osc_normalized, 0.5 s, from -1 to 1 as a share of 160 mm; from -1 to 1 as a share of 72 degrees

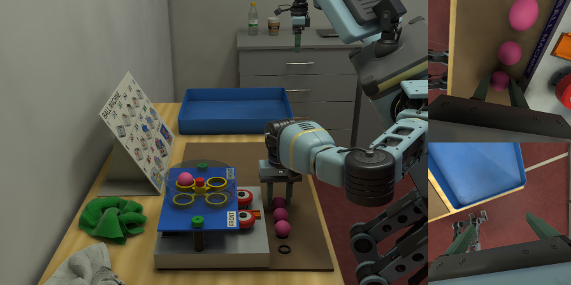R 380 -486 290, 0 0 -100, 0 -100 0, 110. L 423 289 39, 0 0 -100, 98 18 0, 39. Base. Camera 413 1374 728, 15 -89 -42, -99 -16 -3

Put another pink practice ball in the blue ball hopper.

[0.000, 0.000, 0.000, 0.000, 0.000, 0.000, -1.00, 0.010, 0.008, 0.105, 0.000, 0.001, -0.007, 0.36, 0.000, 0.000, 0.000]
